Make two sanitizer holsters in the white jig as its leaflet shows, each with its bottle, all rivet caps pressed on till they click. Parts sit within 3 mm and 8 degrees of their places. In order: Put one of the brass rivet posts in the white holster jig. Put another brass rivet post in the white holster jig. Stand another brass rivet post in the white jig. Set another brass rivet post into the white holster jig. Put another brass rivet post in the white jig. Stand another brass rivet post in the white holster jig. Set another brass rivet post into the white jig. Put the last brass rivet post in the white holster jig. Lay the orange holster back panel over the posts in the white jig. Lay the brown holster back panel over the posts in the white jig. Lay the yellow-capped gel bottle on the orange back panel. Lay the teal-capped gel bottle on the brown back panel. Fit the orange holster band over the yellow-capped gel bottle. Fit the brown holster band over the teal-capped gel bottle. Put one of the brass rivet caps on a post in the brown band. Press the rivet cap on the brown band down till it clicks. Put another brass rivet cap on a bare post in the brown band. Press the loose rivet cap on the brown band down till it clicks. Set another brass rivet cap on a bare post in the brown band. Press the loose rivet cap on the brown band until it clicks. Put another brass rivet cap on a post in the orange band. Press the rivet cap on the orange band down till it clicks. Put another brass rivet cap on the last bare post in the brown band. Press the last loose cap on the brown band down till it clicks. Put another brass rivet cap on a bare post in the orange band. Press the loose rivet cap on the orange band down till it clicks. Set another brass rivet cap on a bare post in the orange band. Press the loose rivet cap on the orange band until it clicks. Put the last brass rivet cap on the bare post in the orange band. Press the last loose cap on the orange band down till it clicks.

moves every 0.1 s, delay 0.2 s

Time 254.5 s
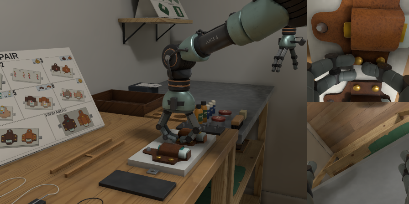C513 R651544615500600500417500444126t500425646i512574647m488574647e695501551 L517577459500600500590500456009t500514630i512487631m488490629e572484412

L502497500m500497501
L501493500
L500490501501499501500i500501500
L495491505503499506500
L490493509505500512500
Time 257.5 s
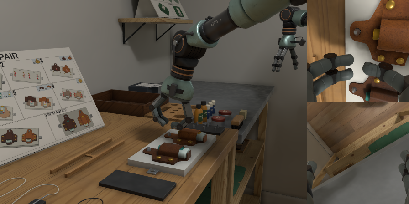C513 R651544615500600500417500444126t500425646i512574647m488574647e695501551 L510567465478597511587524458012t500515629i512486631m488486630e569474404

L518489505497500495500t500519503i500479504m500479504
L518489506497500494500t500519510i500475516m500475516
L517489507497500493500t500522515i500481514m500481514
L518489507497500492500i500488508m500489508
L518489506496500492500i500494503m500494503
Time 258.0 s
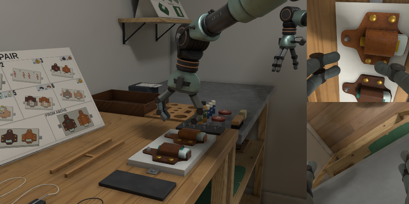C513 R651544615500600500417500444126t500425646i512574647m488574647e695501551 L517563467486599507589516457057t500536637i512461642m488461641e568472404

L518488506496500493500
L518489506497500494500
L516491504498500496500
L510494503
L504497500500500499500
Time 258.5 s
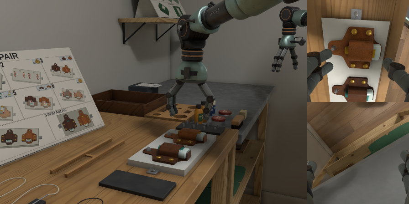C513 R651544615500600500417500444126t500425646i512574647m488574647e695501551 L526558471498600501590502457079t500548646i512452647m488452647e567473406

hold
hold
L501499500
hold
hold
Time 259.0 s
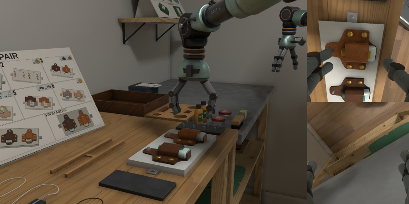C513 R651544615500600500417500444126t500425646i512574647m488574647e695501551 L528557471500600500590500457079t500548646i512452647m488452647e566473406

hold
hold
hold
hold
hold
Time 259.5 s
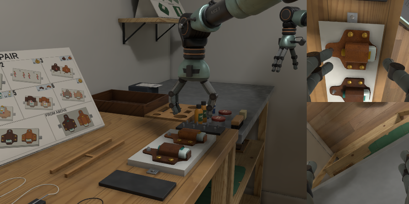C513 R651544615500600500417500444126t500425646i512574647m488574647e695501551 L528557471500600500590500457079t500548646i512452647m488452647e566473406

hold
hold
hold
hold
hold
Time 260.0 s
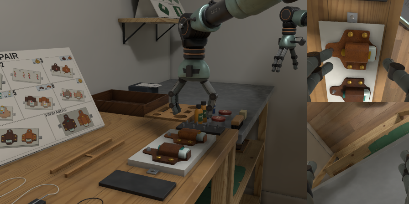C513 R651544615500600500417500444126t500425646i512574647m488574647e695501551 L528557471500600500590500457079t500548646i512452647m488452647e566473406

done
